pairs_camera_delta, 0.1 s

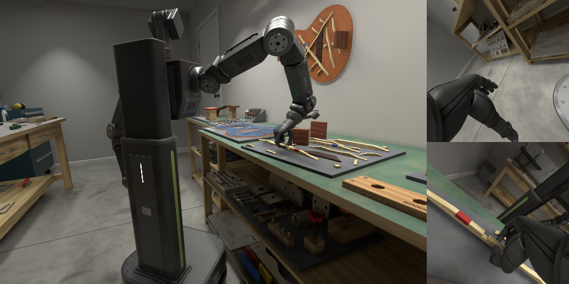R 283 24 861, 5 97 22, -96 10 -25, 0, tips 15 29 90, 16 47 92, 5 38 54, -8 34 49, -18 34 44. L -408 348 1290, 3 96 29, -21 29 -93, 81, tips 13 10 103, 18 -89 104, 3 -90 105, -11 -90 102, -24 -88 86. Base. Camera 1035, -5 -98 -22

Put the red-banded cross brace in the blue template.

R: position x=-4 y=-48 z=+17 rotation rx=-0.2 ry=+5.8 rz=+1.2 grip=-1 thumb thumb_x=+1 thumb_y=+4 thumb_z=-2 index index_x=+0 index_y=-4 index_z=-2 middle middle_x=+0 middle_y=+0 middle_z=+0 ring ring_x=-1 ring_y=+1 ring_z=-1 little little_x=+0 little_y=+0 little_z=+0 | L: position x=+0 y=+0 z=+0 rotation rx=-0.1 ry=+0.0 rz=-0.1 | base forward=+0 left=+0 turn_left=+0.0
